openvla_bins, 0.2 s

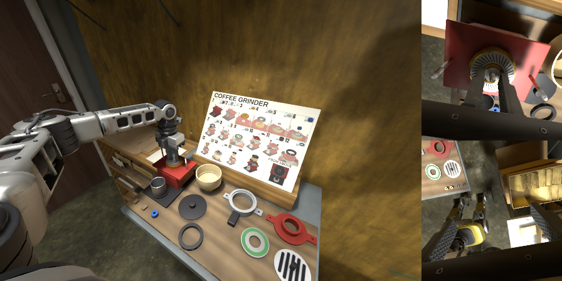R 372 10 0, 0 84 54, 86 27 -43, 110. L -155 72 643, 0 84 54, 85 29 -45, 21. Base. Camera 550, 0 -84 -54

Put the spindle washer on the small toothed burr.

128 128 128 128 128 128 255 128 128 128 128 128 128 77 128 128 128
